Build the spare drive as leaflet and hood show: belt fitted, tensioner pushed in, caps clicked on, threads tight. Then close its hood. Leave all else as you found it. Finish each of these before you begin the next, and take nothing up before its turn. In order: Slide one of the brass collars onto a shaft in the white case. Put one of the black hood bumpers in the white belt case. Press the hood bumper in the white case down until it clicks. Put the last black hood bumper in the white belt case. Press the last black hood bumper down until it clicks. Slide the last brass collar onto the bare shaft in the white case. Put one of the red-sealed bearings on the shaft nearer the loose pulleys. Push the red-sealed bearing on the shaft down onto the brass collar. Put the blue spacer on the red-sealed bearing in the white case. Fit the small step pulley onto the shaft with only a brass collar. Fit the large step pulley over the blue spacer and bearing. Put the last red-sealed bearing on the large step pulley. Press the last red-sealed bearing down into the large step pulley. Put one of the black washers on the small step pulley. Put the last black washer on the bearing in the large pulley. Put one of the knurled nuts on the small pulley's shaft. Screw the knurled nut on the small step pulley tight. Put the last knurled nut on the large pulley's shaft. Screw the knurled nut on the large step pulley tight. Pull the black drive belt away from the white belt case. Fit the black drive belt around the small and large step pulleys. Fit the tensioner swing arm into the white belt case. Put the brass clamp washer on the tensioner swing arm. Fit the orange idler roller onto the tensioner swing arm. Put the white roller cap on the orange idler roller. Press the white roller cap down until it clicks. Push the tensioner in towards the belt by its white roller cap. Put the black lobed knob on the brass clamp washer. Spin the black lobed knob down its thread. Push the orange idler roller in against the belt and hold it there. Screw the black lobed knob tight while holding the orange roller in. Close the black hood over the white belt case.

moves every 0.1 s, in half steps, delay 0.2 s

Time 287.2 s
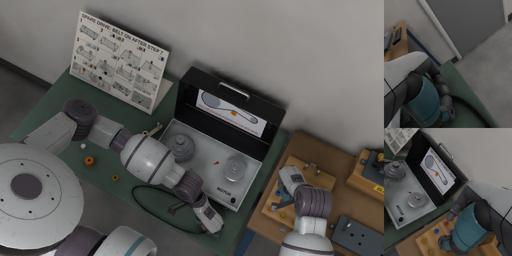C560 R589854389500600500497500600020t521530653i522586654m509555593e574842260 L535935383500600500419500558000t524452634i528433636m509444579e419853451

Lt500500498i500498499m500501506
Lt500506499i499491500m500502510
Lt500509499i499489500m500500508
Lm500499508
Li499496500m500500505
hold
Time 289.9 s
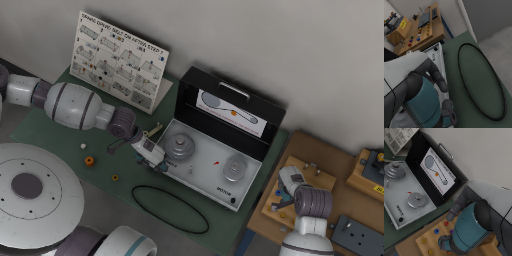C560 R589854389500600500497500600020t521530653i522586654m509555593e573843260 L479907436499600499405499532007t524461633i526422635m509446593e351826466

L418474578502478501500e409464469
L415476575500476500500e411466465
L414474572500476500500e412466461
L415474569502476501500e417466459
L424478559502478501500e432472461
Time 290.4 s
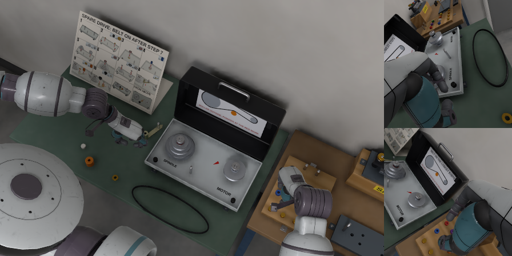C560 R589854389500600500497500600020t521530653i522586654m509555593e573843260 L459901455500600499401500512007t524461633i526422635m509446593e327817459

L437484548502482501500e444474468
L464490529502490501500e469486481
L487498510500496500500
hold
hold
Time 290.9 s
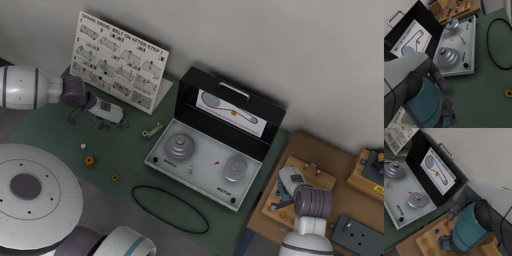C560 R589854388500600500497500600020t521530653i522586654m509555593e573842260 L444897467500600500400500498007t524461633i526422635m509446593e311810450

hold
B499502500
B495508500
B491517500
B486525500
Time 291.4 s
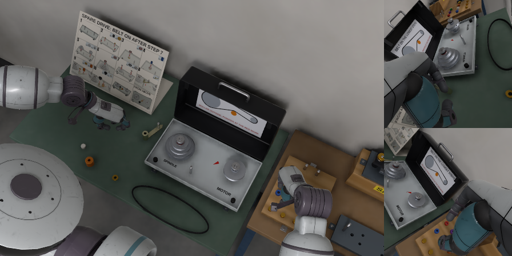C560 R589854389500600500497500600020t521530653i522586654m509554593e573842260 L444896467500600500400500497007t524461633i526422635m509446593e311810450

B484530499
B483531499
B484529499
B487523500
B492514500
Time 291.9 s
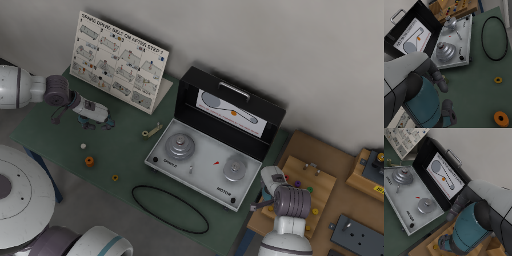C560 R575854388500600500498500600020t521530653i522586654m509554593e560842260 L430896467500600500400500498007t524461633i526422635m509446593e297810450

hold
hold
hold
hold
hold
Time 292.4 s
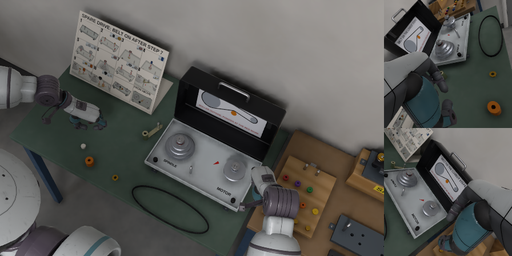C560 R568854388500600500498500600020t521530653i522586654m509555593e552842259 L423896467500600500400500498007t524461633i526422635m509446593e290810450

hold
hold
hold
hold
Ri500501501
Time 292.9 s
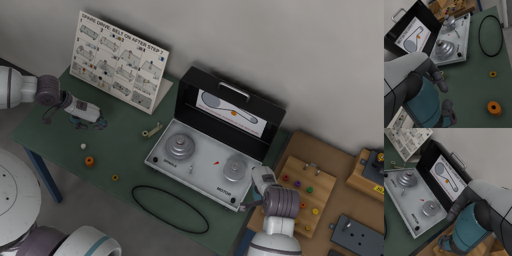C560 R568854388500600500498500600020t521530653i522586654m509555593e552842260 L423896467500600500400500498007t524461633i526422635m509446593e290810450

Rt500494501i499509502
Rt500479502i499523502
Rt500466500i499533499
Rt500466498i500532496
Rt500476496i500520496
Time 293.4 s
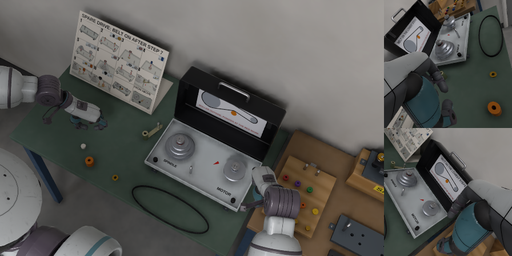C560 R568854388500600500498500600041t521517655i521603657m509554593e552842259 L423896467500600500400500498007t524461633i526422635m509446593e290810450

hold
hold
Rt500498500
hold
hold
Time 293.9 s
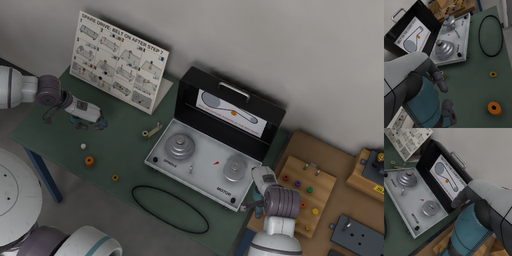C560 R568854388500600500498500600084t521487651i521629653m509554593e552842259 L423896467500600500400500498007t524461633i526422635m509446593e290810450

hold
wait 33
R496522498497512497500t500506502i500492502 L515490478500492500500
R491546496495524491500t500509502i500489502 L534486454499486502500
R482576497491532490500t500512501i500487501 L550498432499480502500
R473590497491536490500t500511500i500489500 L558516422501478503500
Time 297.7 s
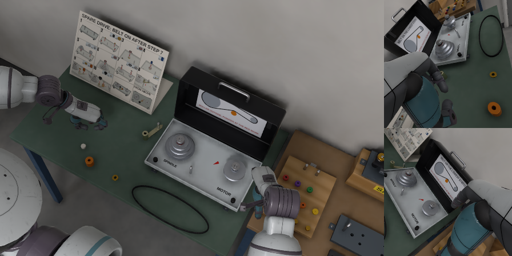C560 R568855388501600500500500600083t521487652i521627653m509554593e552843259 L424896466500600500400500496007t524461633i526422635m509446593e290810450

R457598504491538490500t500509499i500490500 L562530419501476503500
R443594511492540492500t500509499i500490499e472558515 L563536420499478502500
R429584514494540493500t500510500i500489493e467572527 L561540421500478500500
R420578515497540497500t500509497i501489488 L560544423500478500500e571574512
R422576506501540498500t501510491i503490484 L557548424501476498500e573580506
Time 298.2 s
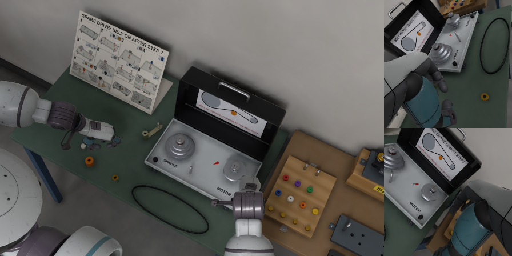C560 R561875387507599491528506596059t521503653i521609654m509554593e546851258 L436899449498600499402498479007t524461633i526422635m509446593e301822455

R428578501504540502500t502511484i503491488 L557550426501478498500
R440590488506540502500t502509485i502491493 L556556423501478498500
R454590481508540501500t501507489i501491498 L556550428503478499500
R469594474511538500500t500507495i501491500 L546548437503482499500
R478594474513536501500t501509498i501495500 L533544451503486499500e551562480
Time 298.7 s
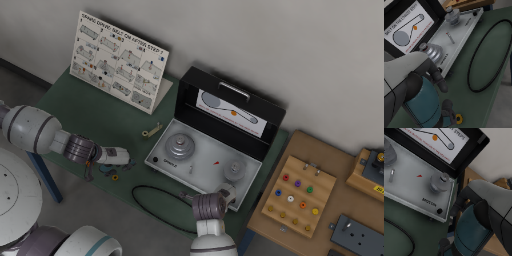C560 R542897389503599490563506578030t524522638i525590636m509554593e533872263 L452912428499600499409498458007t524461633i526422635m509446593e320843456

R487584479511532500500t501508499i501494499 L517528475503492499500
R491568485509528499500t500506500
R496540494505516498500t500507500i500497500
R499518497503506499500t500499499i500498499
Rt501508496i502489496m500500497
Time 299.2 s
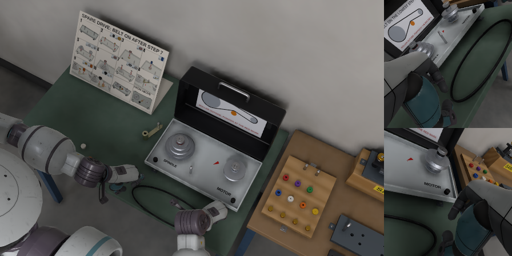C560 R537919384500600499583501555013t524533633i526579635m509554593e512885256 L460920418500600500414500449007t524461633i526422635m509446593e331856452

Rt500499500i500500501m499500500
Rt500502501i500503502m500500501
Rt499500502i499506502 L500500500
hold
hold
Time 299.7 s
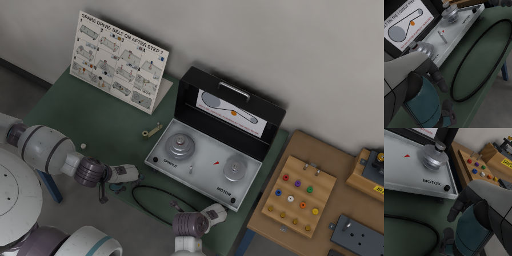C560 R537921384500600500585500553008t525537633i527576635m508554592e510886255 L459921418500600500414500449007t524461633i526422635m509446593e331856452

hold
R499498502
hold
hold
hold
R495518513 L511520489
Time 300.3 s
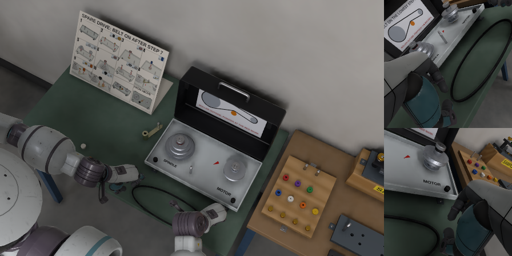C560 R536921384500600500585500553007t524538634i526578635m509554593e510886256 L459921418500600500414500449007t524461633i526422635m509446593e331856452

R489538526e493514521 L521538481
R489554532e487520525 L525554476
R491552531500498500500 L525552482501502498500
R494548519 L514548486
R496536509 L506536492
R499528502 L499528497500500500500
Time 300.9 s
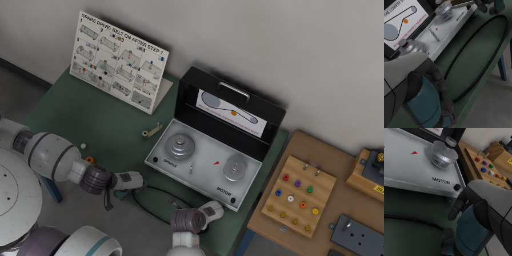C560 R535930390500600500585500553007t524538634i526578635m509554593e508889260 L464930415500600500414500449007t524461633i526422635m509446593e336862449

R498526499 L498526499e502504496
R500516500 L499516502
L500510500i500500501
R499510497t501500500
Ri500500502 Lt500500501
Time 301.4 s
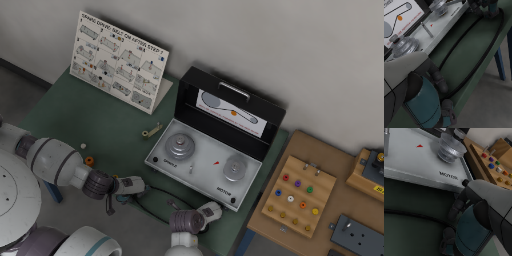C560 R534936391500600500584500554007t524539633i527577634m509554593e505891261 L465936414500600500414500450007t524461633i526423634m509446593e337864447

Li500499502
hold
R500506500i499501503 L500506500
Rt500503501i499498502 Lt500497501i500502502
Rt500505500i500496501 Lt500496500i500503501
R499506497 Lt500496500i500504501
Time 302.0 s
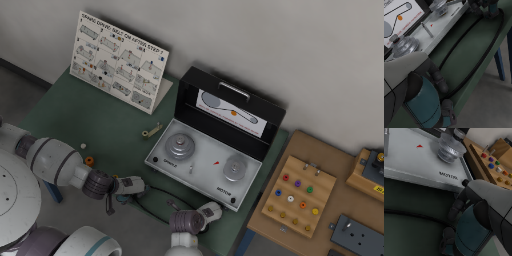C560 R534936391500600500584500554007t524539633i527577634m509554593e505891261 L465936414501600500414500450007t524461633i527423634m509446593e337864447

Rt500504500i500496501 Lt500497500i500504501
Ri500496501 L497506501t500497500
Rt500502500 Li500503501
Rt500503500i500496501 Lt500497500i500504501
Rt500504500i500496501 Lt500497500
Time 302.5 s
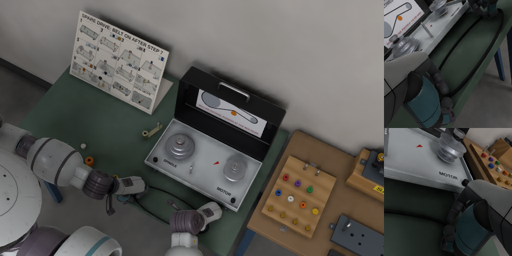C560 R534936391500600500584500554000t524544633i527571634m509554593e505891261 L465936414501600500414500450000t524456633i527428634m509446593e337865447

Rt500504500 Lt500497500i500503501
R498506499t500504500i500496501 Lt500496500i500504501
Rt500504500
Rt500505500i501496500 Lt500496500i500504501
Rt500502498i500498499m500500499 Lt500499500
Rt501504497i501496498m500500497 Lt500498499i500502500
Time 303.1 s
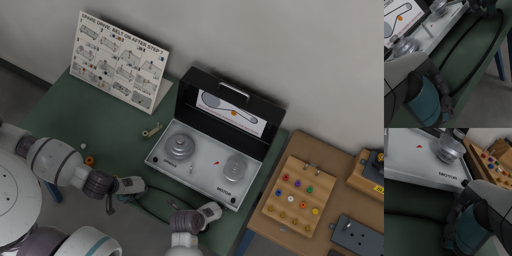C560 R534936391500600500584500554000t524548634i527567635m509554593e505891261 L465936414501600500414501450000t524453633i528432635m509446593e337864447

Rt501507496i501493497m500499496 Lt501495497i501504498m500500497
Rm500500496 Lt501493496i501506497m500501496
Ri501494498m500500496
Rm500500496 Lt501494497m500500496
Rm500500496 Lm500500496
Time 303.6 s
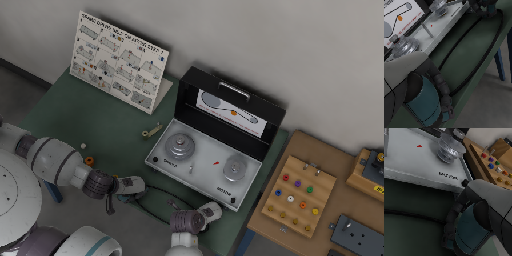C560 R534936391500600500584500554000t525548634i528567635m509554589e505891261 L465936414501600500414500450000t524452633i528433635m509446589e337864447

Rm500500496 Lm500500496
Rm500500496 Lm500500496
R498506499m500500496 Lm500500496
R498498499m500500496 L497500501m500500496
R498488499m500501497 L497488501m500499497
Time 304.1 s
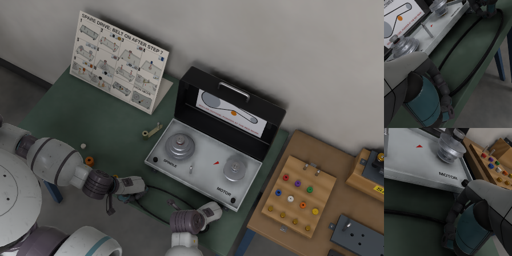C560 R534936391500600500584500554000t525548634i528567635m509554582e505891261 L465936414501600500414501450000t524452633i528433635m509446583e337864447

R500466500 L497466501m500499498
R500444500m500501499 L500444500m500498498
R500428500e525488508 L501428498e506472522
R500418500e531488515 L502418501e511466526
R510410506500504500500e532492528 L515410515499502502500e519458534
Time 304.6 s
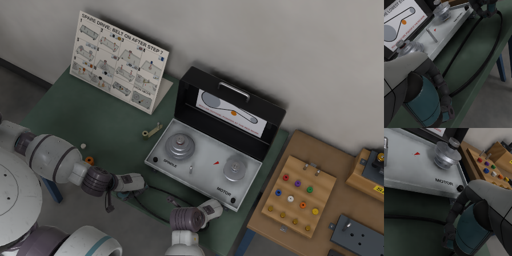C560 R534927391500600500584500554000t525548634i528567636m509556579e507890262 L465928414500600500414500450000t524452634i528433635m509444579e336863448

R521410513499508502500e530498543 L529410525499506502500e527454535
R527412520499510502500e533500557 L538410533499508502500e534450538
R530416521497512501500e532500563 L542414539500508500500e534448538
R537434526498514499500e528502568 L554432548500510500500e537452535
R543450531500518500500e525504571 L566450560500512500500e543456531
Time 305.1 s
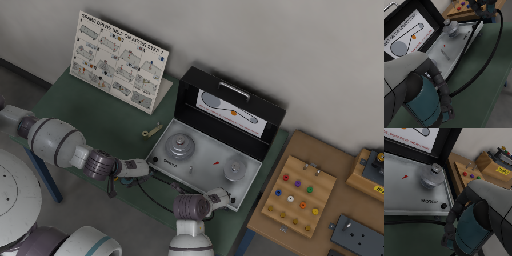C560 R538905394500600501587500549000t525548634i528567636m509556578e514889269 L470905419500600500412500453000t524452634i528433635m509444579e342852456

R548464535500520500500 L573462565497514501500e548458526
R550466536498520499500 L574466567498516499500e545460523
R550472536498520499500 L574472567501516498500e544464518
R547484533498520499500 L568486565500514500500e546472515
R547496533500518500500 L567496562500512500500e546480510
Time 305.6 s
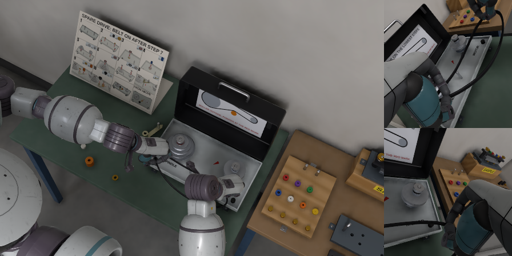C560 R548894401500600500593500536000t525548634i528567636m509556578e521889287 L486893432500600500407500463000t524452634i528433635m509444579e353840464

R547502533500518500500 L567500562501514498500e547484507
R547508533501518498500 L568506561499514497500e548486505
R547508533501518498500 L569508563499514497500e551486502
R545506532501518498500 L567508562501512498500e554486501
R545506532500518500500 L568508561501512498500
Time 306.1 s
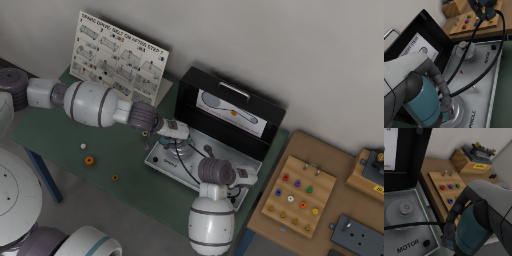C560 R562892410500600500598500519000t525548634i528567636m509556578e524889301 L505892450499600500403499476000t524452634i528433635m509444579e366835466

R545510532500518500500 L568508561501514498500
R547506533501518498500 L567508562501514498500
R546506534501518498500 L567506562501514498500
R542506530501518498500 L563506556501512498500
R527504520501512498500 L541504537
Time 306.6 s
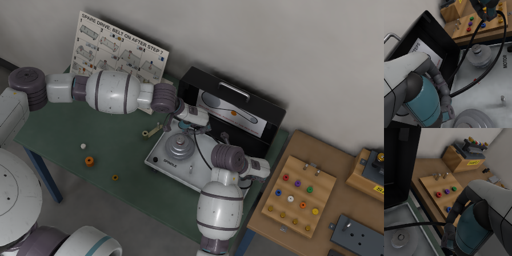C560 R574894418500600500600500503000t525548634i528567636m509556578e525887313 L523893465500600500401500488000t524452634i528433635m509444579e381831466

hold
hold
hold
L498500499
hold
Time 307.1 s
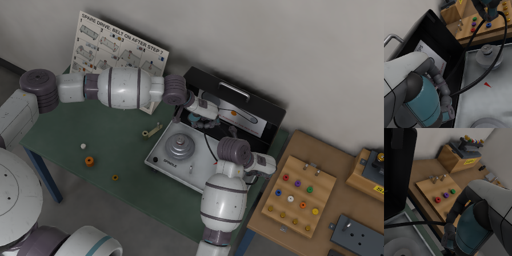C560 R579895422500600500600500496000t525548634i528567636m509556578e525886320 L530894472500600500400500492000t524452634i528433635m509444579e391831464

R502504501
R504504502 L502504501
hold
hold
hold
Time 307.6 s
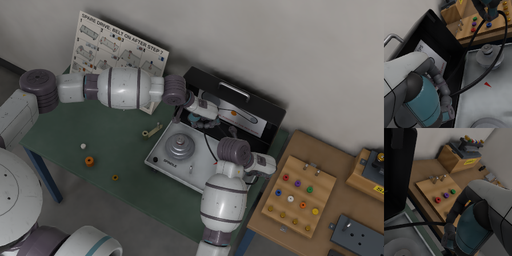C560 R579895422500600500600500496000t525548634i528567636m509556578e525886320 L530894472500600500400500492000t524452634i528433635m509444579e390831463

hold
hold
hold
hold
hold
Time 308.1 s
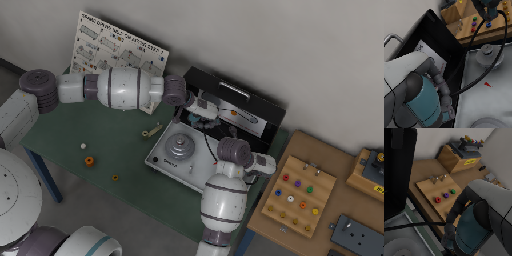C560 R579895422500600500600500496000t525548634i528567636m509556578e525886320 L530894472500600500400500492000t524452634i528433635m509444579e391831463

R501524498500502500500 L504520495504500506500e514494497
R501546498500506500500 L508538492509498510500
R499562497499506502500 L512550488510498513500
R501560498500506500500e485512489 L510548491511498511500
R500554500500502500500 L505542498511496511500
R498550499501498498500 L495540507511494511500
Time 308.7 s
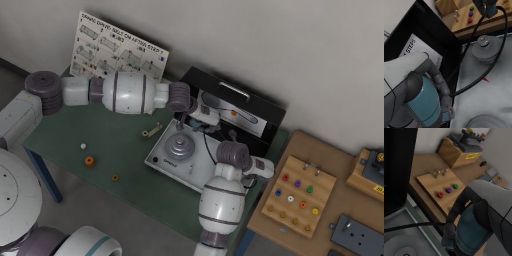C560 R579902421500600500600500493000t525548634i528567636m509556578e522888319 L530901471495600504401495491000t524452634i528433635m509444579e395831462

R496546500500494500500 L488536512509492510500
R496546500500492500500 L484536517508492508500
R497540503500490500500 L483532519508492508500
R495540502500486500500 L483532519507494509500
R492530503503480499500 L483526521506494507500
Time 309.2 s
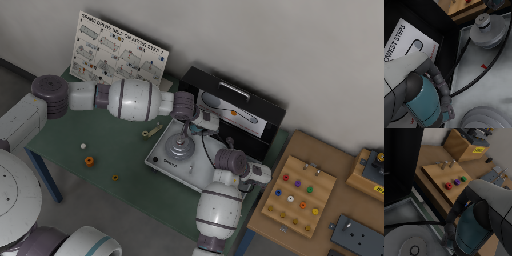C560 R578916422500600500600500496000t525548634i528567636m509556578e520890316 L529911473485598512402487484000t524452634i528433635m509444579e399833460

R490518502503476499500 L482518523505494504500e498496504
R488510504500472500500 L480514522503494503500
R488510504500470500500 L482512523503496503500
R488508504502466501500e521488461 L483512519
R488506502502462501500 L485508515501500503500
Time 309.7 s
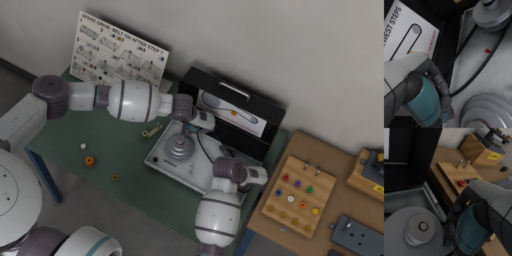C560 R576922423500600499599500515000t525548634i528567636m509556578e520891309 L524917479479597515404483478000t524452634i528433635m509444579e399833460

R489502500502458501500 L488504512501502503500
R489504500501458503500 L488504512
R489504500501458503500 L486506512502504501500
R489504500502460501500 L486506514
R489504500502464501500 L483504515500506500500
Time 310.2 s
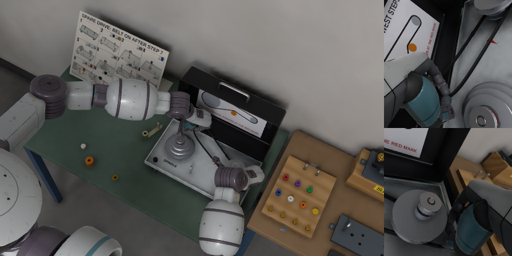C560 R573923423500600500588500548000t524548634i528567636m509556578e525887299 L520919483478596516404481479000t524452634i528433635m509444579e398834460

R491504501500472500500 L480504518499510502500
R498504504499480502500 L478504517500512500500
R506504507499486502500 L480504516500514500500
R517504511502494501500 L486504512500514500500
R524502516502500501500t500507496 L494502508500514500500
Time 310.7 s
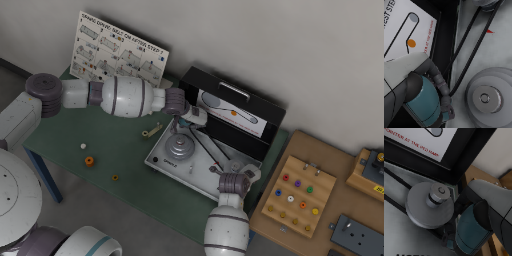C560 R571924424500600500573500568000t525548634i528567636m509556578e530883293 L516920486479596518403481486000t524452634i528433635m509444579e394834461

R520502510
R512500503 L496502505
hold
hold
hold
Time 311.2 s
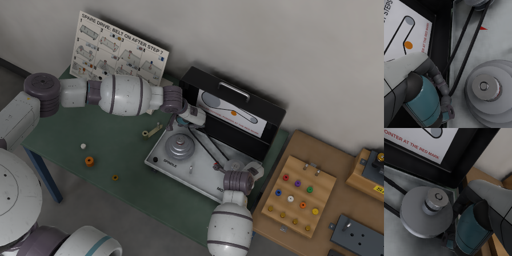C560 R573925427500600500573500569000t525548634i528567636m509556578e531883296 L516920487480596520402481494000t524452634i528433635m509444579e392834462

Rt500506496i501495497m500500501
Rt500501498i500500499m500499506
Rt499496499i499506500m500500507
Rt499495499i499508500m500498510 L496500505
Rt498495499i499507500m500499509
Rt497496500m500500507
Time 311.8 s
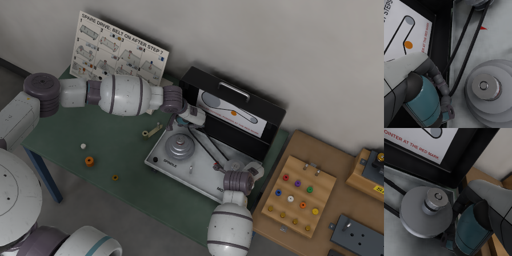C560 R573925427500600500573500569000t526547634i528568635m509555582e531883296 L516920487480596520402481494000t524452634i528433635m509444579e392834462

Rt497497500i500501500 L498500504
Rt496498500
R505494498i500499500 L496500505
R505486498 L492500510
R506474496 L487498516
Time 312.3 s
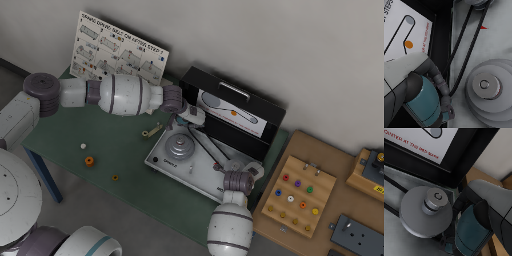C560 R574925427500600500572500569004t526541633i527576635m509555593e531883296 L515920487480596520402481494000t524452634i528433635m509444579e392834462

R508464492t496501500 L482498523
R514452488 L478496528e485488509
R520438482 L478494528
R524422479t490502499e535466489 L478484528
R516414483t497502499 L489472511
